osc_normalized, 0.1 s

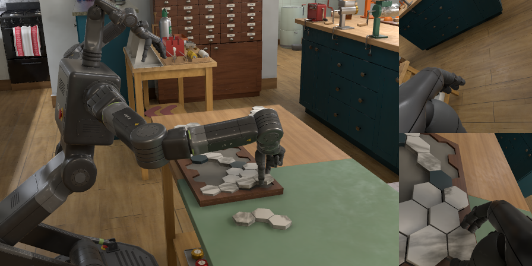R 439 -560 43, -3 3 -100, 60 80 1, 46, tips 15 17 124, 24 78 126, 6 78 125, -10 42 56, -22 41 51. L 439 482 213, 0 -1 -100, -96 -26 0, 96, tips 15 12 123, 21 -106 124, 4 -106 125, -13 -107 122, -28 -104 102. Base. Camera -190 -1654 640, 35 87 -34, 93 -38 -3

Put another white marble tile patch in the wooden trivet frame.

[0.000, 0.000, -0.014, 0.000, 0.000, 0.000, 0.35, 0.000, 0.000, 0.000, 0.000, 0.000, 0.000, 0.000, 0.000, 0.000, 0.000, 0.000, 0.000, 0.000, 0.000, 0.000, 0.000, 0.000, 0.000, 0.000, 0.000, 0.000, -1.00, 0.000, 0.000, 0.000, 0.000, 0.000, 0.000, 0.000, 0.000, 0.000, 0.000, 0.000, 0.000, 0.000, 0.000, 0.000, 0.000, 0.000, 0.000]
